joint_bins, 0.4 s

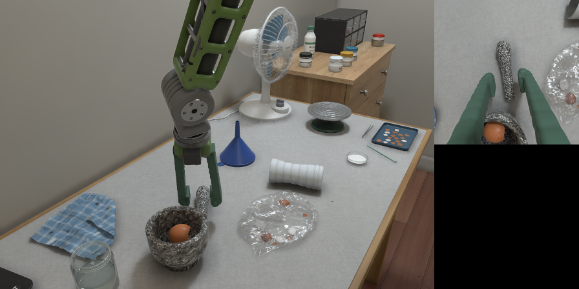R joints -33 64 91 -56 22 110, 671 273 76, 34 -16 -93, -42 -91 0, 48. Torso joints 113. Camera 11 508 592, 81 -35 -48, -41 -91 -3

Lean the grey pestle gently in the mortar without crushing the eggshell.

130 130 124 141 127 114 88 128
